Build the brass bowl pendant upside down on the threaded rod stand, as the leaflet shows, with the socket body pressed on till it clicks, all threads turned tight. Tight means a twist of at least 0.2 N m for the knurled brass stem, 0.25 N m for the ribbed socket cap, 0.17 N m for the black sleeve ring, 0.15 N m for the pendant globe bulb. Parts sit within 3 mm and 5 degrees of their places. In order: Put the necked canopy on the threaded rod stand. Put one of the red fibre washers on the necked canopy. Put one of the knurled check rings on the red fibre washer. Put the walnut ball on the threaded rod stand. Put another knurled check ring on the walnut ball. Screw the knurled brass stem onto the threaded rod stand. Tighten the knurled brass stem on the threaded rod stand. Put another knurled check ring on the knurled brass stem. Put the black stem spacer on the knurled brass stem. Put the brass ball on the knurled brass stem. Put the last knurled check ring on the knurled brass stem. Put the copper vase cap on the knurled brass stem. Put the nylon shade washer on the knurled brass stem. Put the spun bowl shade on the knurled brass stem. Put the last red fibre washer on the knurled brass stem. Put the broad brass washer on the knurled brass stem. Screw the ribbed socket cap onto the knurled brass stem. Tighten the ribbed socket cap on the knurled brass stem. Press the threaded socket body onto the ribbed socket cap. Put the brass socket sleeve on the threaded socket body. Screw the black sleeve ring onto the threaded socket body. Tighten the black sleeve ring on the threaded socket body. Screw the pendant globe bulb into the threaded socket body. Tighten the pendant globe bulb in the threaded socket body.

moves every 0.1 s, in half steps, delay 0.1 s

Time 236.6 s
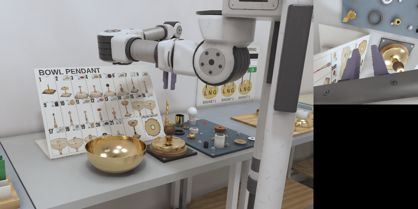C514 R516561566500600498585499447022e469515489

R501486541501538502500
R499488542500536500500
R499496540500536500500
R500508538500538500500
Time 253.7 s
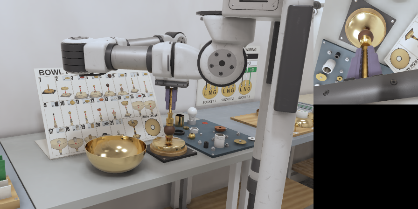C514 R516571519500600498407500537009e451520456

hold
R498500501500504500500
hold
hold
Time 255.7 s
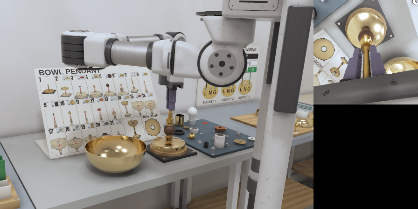C514 R516571519500600498547499412017e451516455

R500500500501390502500
R500500500501390502500
R500500500502388499500e502496499
R500500500500388500500
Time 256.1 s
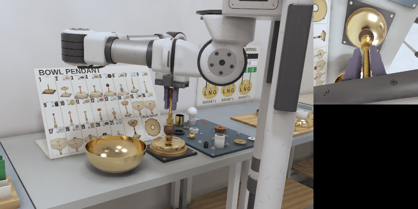C514 R516571519499600499594500465017e451514455

R500500500500390500500
R500500500500390500500
R501500497500390500500e499498498
R500500500500388500500
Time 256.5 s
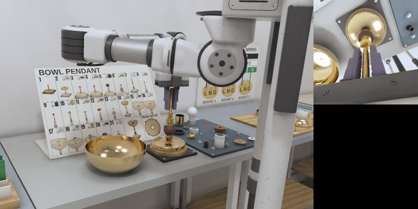C514 R516571519500600499583501555017e451513455

R500502500500388500500
R500500500500390500500
R500500500500390500500
R500500500498388501500
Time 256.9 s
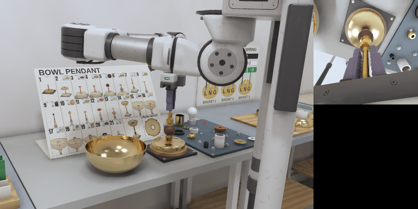C514 R516571519500600499526501597017e451511455

R500500500498396501483e501490502
R500500500500434500500
R500500500500476500500
R500500500500496500500
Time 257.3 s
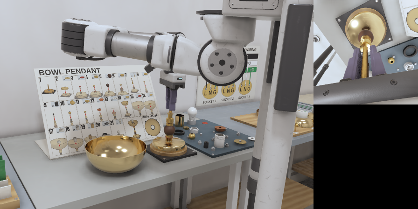C514 R516571519500600498458502591017e452509455

hold
hold
hold
hold
R501500502500546500500
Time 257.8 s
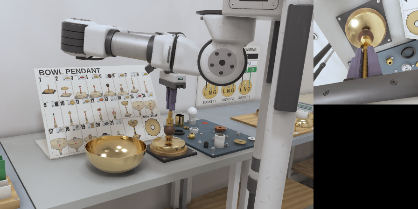C514 R516571519500600499456501590009e451509455

R501500502500592500500
R501500502500612500500e498514501
R499500503500614500500
R499500503500612500500
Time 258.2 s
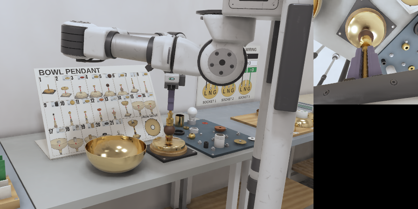C514 R516571519500600499518501598009e451510455

R499500503500612500500e502514504
R499500503500614500500
R499500503500614500500
R499500503500612500500
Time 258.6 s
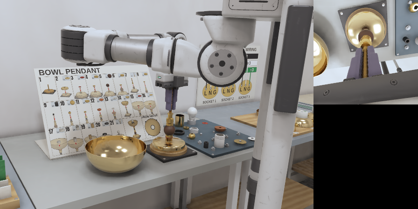C514 R516571519500600499585501553009e451513455

R499500503500612500500e502512504
R499500503500614500500
R499500503500614500500
R499500503500614500500
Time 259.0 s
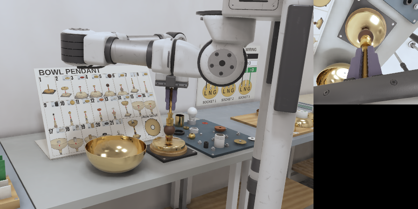C514 R516571519500600499596500472009e451515455

R499500503500612500500e502512504
R499500503500612500500
R499500503500614500500
R499500503500614500500
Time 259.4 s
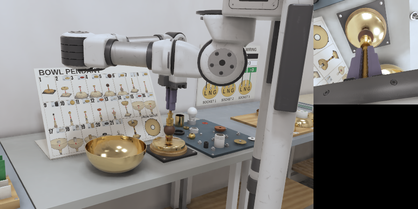C514 R516571519500600499544499410009e451517455

R499500503500612500500e501512502
R499500503500612500500
R499500503500614500500
R499500503500614500500
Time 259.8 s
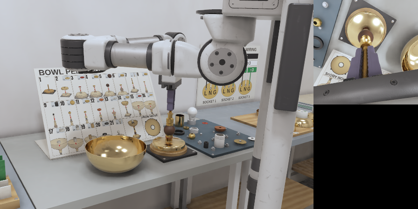C514 R516571519500600499463499407009e451518455

R499500503500612500500e502512504
R499500503500612500500
R499500503500614500500
R499500503500614500500
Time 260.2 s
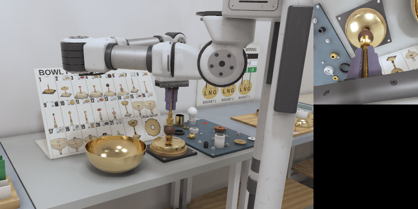C514 R516571519500600499407500465009e451520455

R499500503500612500500
R499500503500612500500
R499500503500606500510e501510502
R499500503500568500508
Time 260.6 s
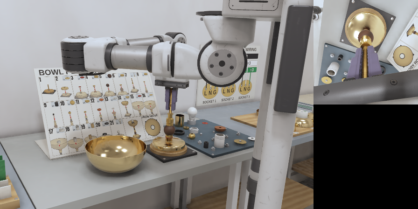C514 R516571519500600499411501545009e451520456

R499500503500526500500
hold
R500500500500494500500
R500500500500454500500
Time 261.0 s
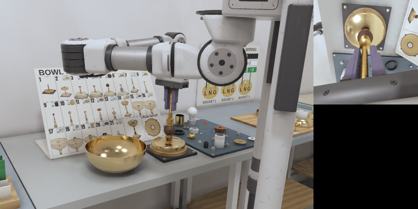C514 R516571519500600499420501560017e451521456

R500500500500412500500
R500500500500392500500
R499500498500390500500
R499500498500390500500e498500496
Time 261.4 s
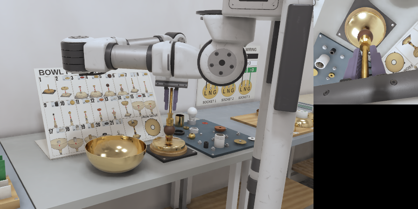C514 R516571519500600499400500502017e451520456

R500500500500390500500
R501500502500388500500
R502500499500388500500
R502500499500390500500
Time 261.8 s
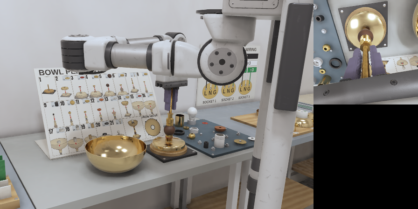C514 R516571519500600499431499427017e451519456

R500500500500390500500e500500500
R498500501500388500500
R500500500502388499500
R500500500502390499500
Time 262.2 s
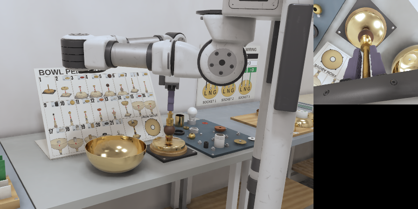C514 R516571519500600499518499402017e451518455

R500500500500390500500
R500500500500388500500
R500500500500388500500e500496500
R500500500500390500500
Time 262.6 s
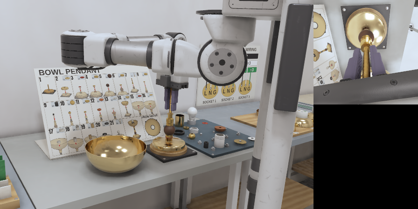C514 R516571519500600499579500439017e451516455

R500500500500390500500
R500500500500390500500
R500500500500388500500e500494500
R500500500500388500500
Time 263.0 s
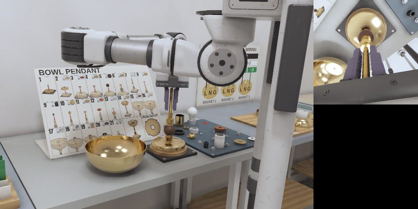C514 R516571519500600499596501527017e451514455

R500500500500390500500
R500500500500390500500e500496500
R500500500500388500500
R500500500500388500500
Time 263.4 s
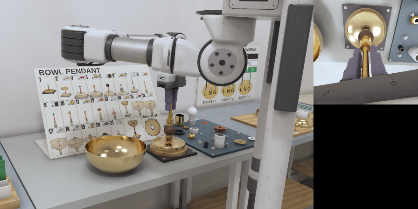C514 R516571519500600499545501589017e451513455

R500500500500390500500
R500500500498390501500
R500500500498396501483e502494504
R500500500500434500500
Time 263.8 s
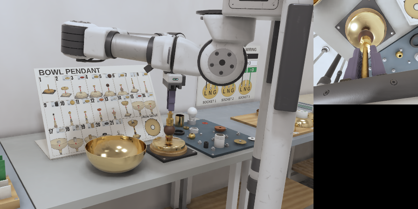C514 R516571519500600498466502594017e451510455

R500500500500476500500
R500500500500496500500
hold
hold
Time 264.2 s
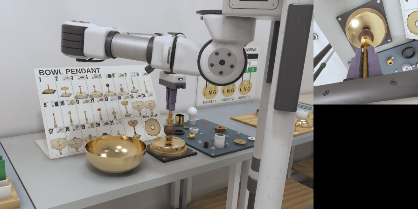C514 R516571519500600499456501590009e451510455

hold
hold
R501500502500546500500
R501500502500592500500
R501500502500610500500
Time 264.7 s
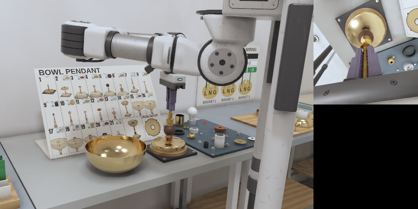C514 R516571519500600499468501595009e451510455

R501500502500612500500e498516501
R499500503500614500500
R499500503500614500500
R499500503500612500500e501512502
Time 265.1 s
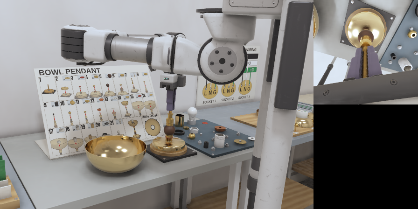C514 R516571519500600499548501588009e451513455

R499500503500612500500
R499500503500612500500
R499500503500614500500
R499500503500614500500e501510502
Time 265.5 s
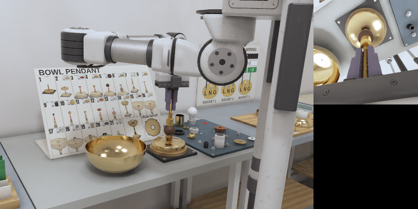C514 R516571519500600499597500524009e451514455

R499500503500612500500
R499500503500612500500
R499500503500612500500e499512503
R499500503500612500500
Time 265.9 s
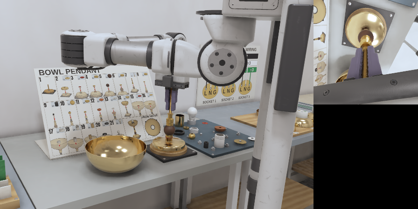C514 R516571519500600499583499444009e451516455

R499500503500614500500
R499500503500614500500
R499500503500612500500e501512502
R499500503500612500500
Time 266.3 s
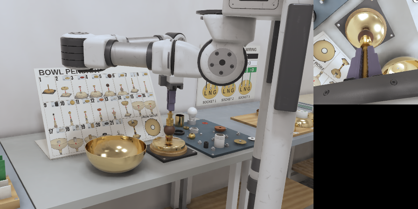C514 R516571519500600499504499400009e451518455

R499500503500614500500
R499500503500614500500
R499500503500612500500
R499500503500612500500e502512504
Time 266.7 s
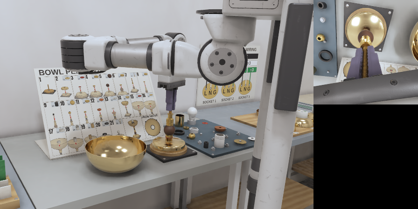C514 R516571519500600499428499430009e451519455

R499500503500612500500
R499500503500612500500
R499500503500614500500
R499500503500614500500
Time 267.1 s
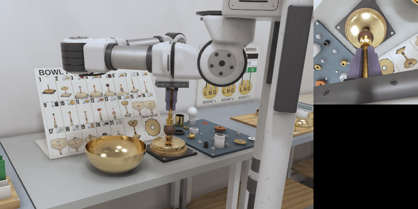C514 R516571519500600499400500495009e451520456

R499500503500604500510e501510502
R499500503500566500508
R499500503500526500500
hold
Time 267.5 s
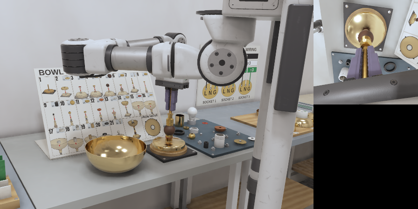C514 R516571519500600499420501560009e451521456

hold
hold
R500500500500492500500
R500500500500456500500
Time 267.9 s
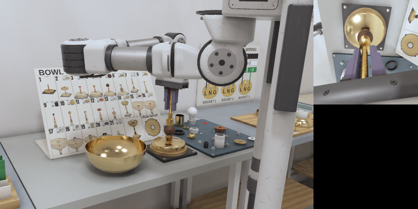C514 R516571519500600499421501561017e451521456

R500500500500418500500
R499500498500400500500
R499500498500396500500
R500500500500394500500
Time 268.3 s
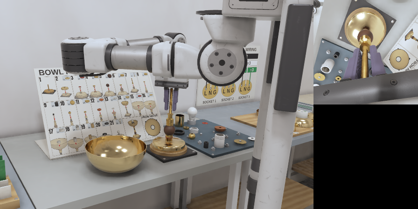C514 R516571519500600499400500506017e451520455

R500500500500394500500
R500500500500396500500e500502500
R500500500500396500500
R501500502500396500500
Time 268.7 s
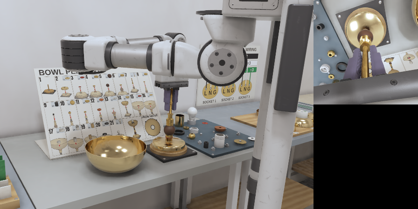C514 R516571519500600499419499441017e451519455

R501500502500396500500
R502500499500394500500
R500500500502394499500e498498496
R500500500502396499500
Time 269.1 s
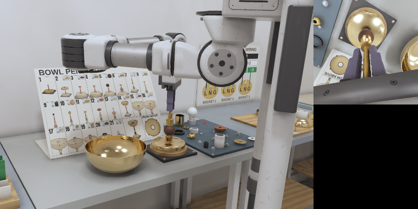C514 R516571519500600499495499400017e451518455

R500500500500396500500
R500500500500396500500e498498501
R500500500500396500500
R500500500500394500500
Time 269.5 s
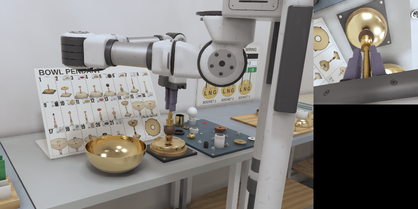C514 R516571519500600499567499425017e451517455

R500500500500394500500
R500500500500396500500
R500500500500396500500e500496500
R500500500500396500500
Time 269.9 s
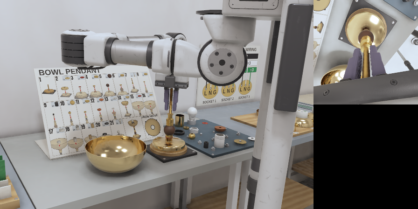C514 R516571519500600499600500495017e451515455

R499500498500396500500
R499500498500394500500
R500500500500402500483e500496500
R500500500500438500500
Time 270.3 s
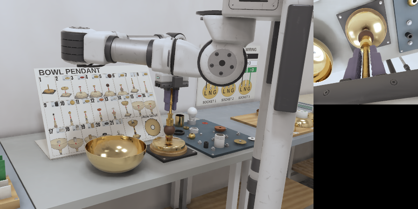C514 R516571519500600499580501559017e451514455

R500500500500476500500
hold
hold
hold
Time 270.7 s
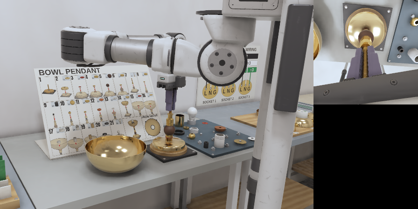C514 R516571519500600499561501580009e451514455

hold
R501500502500546500500
R501500502500592500500
R500500500500608500500e501508502
R500500500500608500500
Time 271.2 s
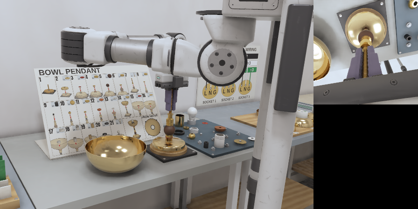C514 R516571519500600499589501547009e451514455

R500500500500608500500
R500500500500610500500e501510502
R500500500500610500500
R500500500500610500500
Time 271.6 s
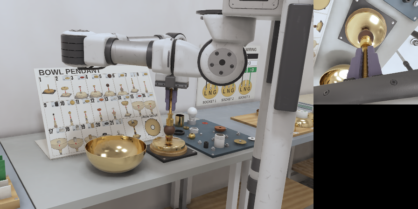C514 R516571519500600499594500467009e451516455

R498500501500608500500e497510499
R498500501500608500500
R498500501500610500500
R498500501500610500500
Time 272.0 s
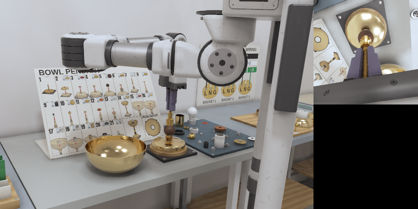C514 R516571519500600499541499409009e451517455

R498500501500610500500e499508498
R498500501500608500500
R498500501500608500500
R499500503499606498500e501508502
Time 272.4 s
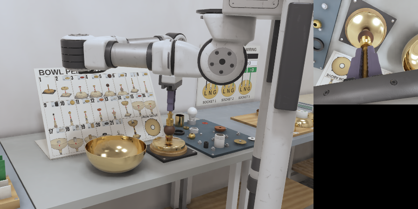C514 R516571519500600499452499412009e451518455

R499500503499594498500
R499500503499578498500
R499500503499564498500
R499500503500552500500
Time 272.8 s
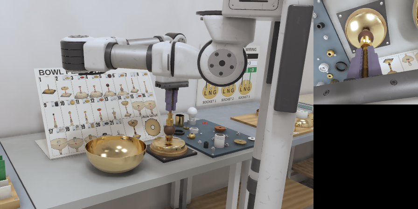C514 R516572519500600499410500456009e451519455

R499500503500540500500
R499500503500530500500
R499500503500516500500
hold
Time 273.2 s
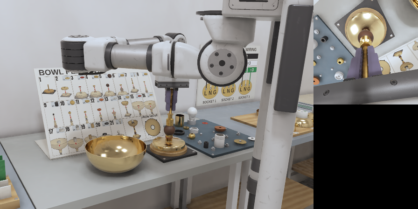C514 R516571519500600499403500477009e451519455

hold
R500500500500500500529
hold
hold
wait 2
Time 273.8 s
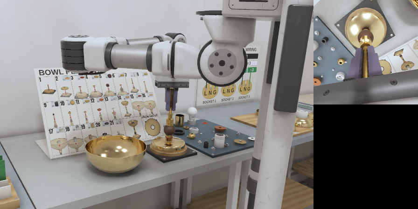C514 R516571519500600499403500477017e451519455

hold
hold
hold
R500500500500496500500
R501500502500476500500
